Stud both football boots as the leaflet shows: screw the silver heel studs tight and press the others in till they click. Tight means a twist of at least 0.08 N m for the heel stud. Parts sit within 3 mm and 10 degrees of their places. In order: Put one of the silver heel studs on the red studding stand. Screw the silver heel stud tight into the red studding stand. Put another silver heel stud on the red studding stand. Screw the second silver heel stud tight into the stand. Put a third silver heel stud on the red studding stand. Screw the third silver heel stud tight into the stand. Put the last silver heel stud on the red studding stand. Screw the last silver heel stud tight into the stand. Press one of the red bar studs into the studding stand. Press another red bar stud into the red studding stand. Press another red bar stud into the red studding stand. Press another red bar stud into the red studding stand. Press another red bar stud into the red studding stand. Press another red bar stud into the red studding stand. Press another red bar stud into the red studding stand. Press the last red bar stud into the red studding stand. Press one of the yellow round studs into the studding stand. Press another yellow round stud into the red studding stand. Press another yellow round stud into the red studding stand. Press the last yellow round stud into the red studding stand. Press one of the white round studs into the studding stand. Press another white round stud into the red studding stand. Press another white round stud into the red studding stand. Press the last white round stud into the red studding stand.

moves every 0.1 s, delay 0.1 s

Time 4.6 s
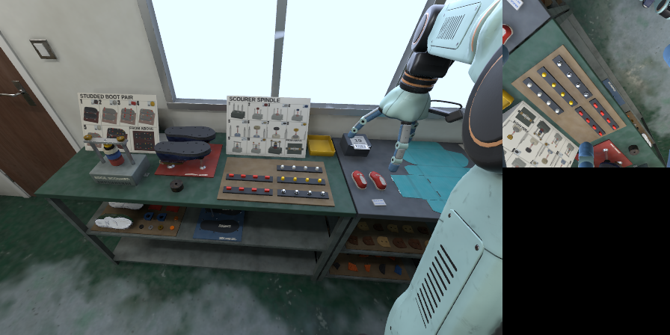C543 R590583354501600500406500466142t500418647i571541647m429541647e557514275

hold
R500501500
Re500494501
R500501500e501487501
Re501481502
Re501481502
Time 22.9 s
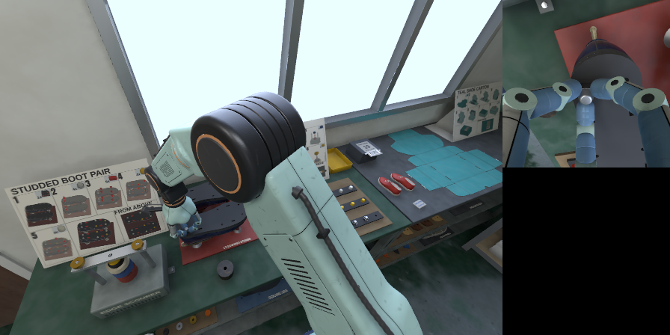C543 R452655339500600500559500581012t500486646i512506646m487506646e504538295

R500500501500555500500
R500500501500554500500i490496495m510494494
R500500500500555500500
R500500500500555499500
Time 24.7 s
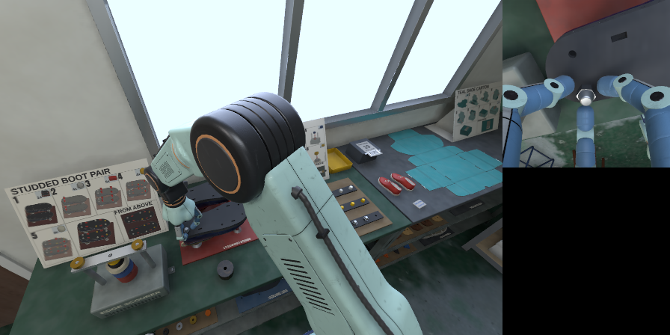C543 R452655339500600500589500454027t500478647i518511647m481510647e503538295

R500496500500465500500
R500496500500450500500
R500498500500446501500
R500500500500445501500
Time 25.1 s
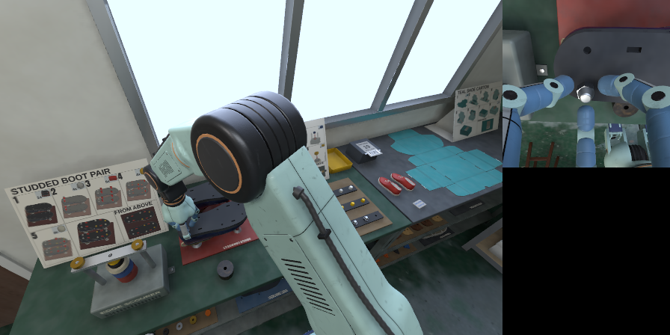C543 R452654339500600500600500508028t500478647i518511647m481511647e504537295

R501500500501446500500
R500500500501445500500
R500500500500444500500
R500500500500445500500
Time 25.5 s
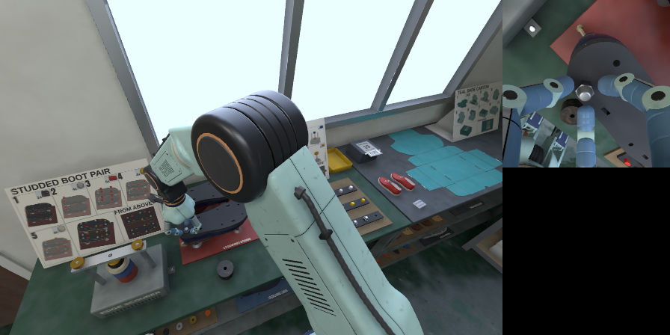C543 R452654339500600500562500579028t500478647i518511647m481511647e504537294

R500500500500445500500
R500500500500445500500
R500500500500445500500
R500500500500445500500
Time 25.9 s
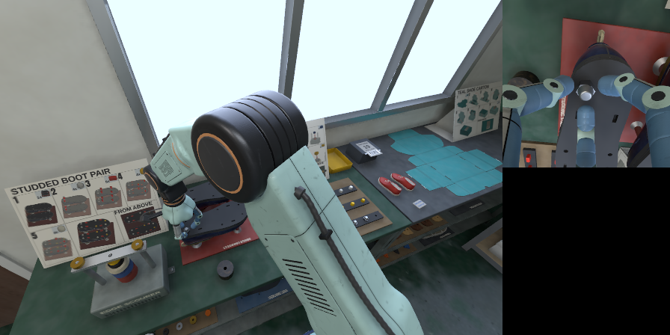C543 R452654339500600500483500599028t500478647i518511647m481511647e504537294

R500500500500445500500
R500500500500446500500
R500500500500445500500
R500500500500444500500
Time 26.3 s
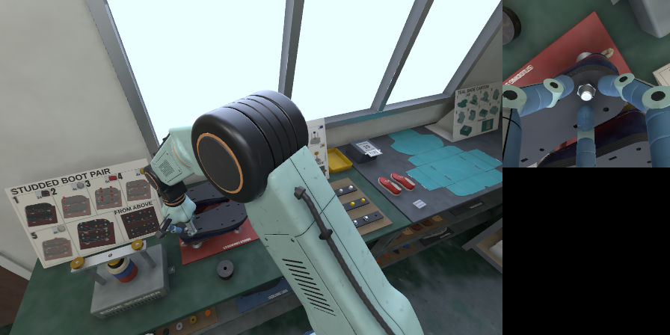C543 R452654339500600500416500554028t500478647i518511647m481511647e504537294

R500500500500445500500
R500500500500445500500
R500500500501445500500
R500500500501444500500
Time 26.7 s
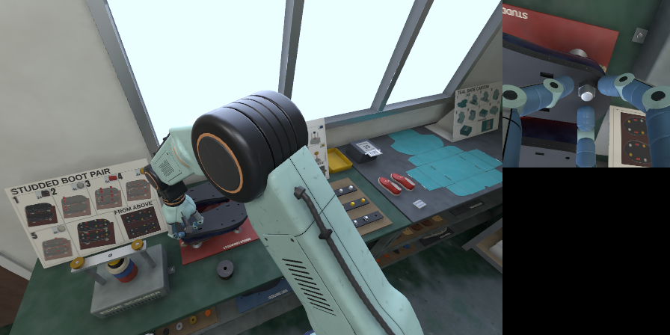C543 R453654339500600500403500474028t500478647i518511647m481511647e504537294

R500500500500444500500
R500500500500444500500
R500500500500446500500
R500500500500446500500
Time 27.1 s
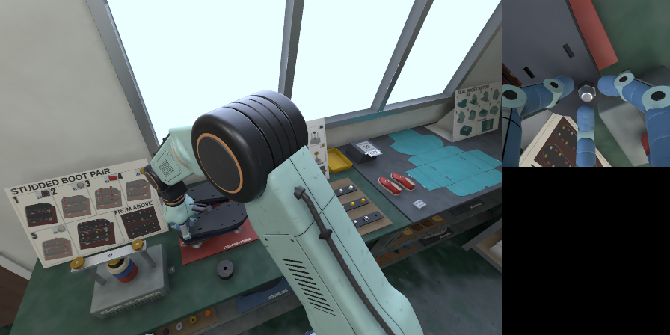C543 R453654339500600500456500410028t500478647i518511647m481511647e504537294

R500500500500446500500
R500501500500445500500
R500503500500446501500
R500504500500457501500
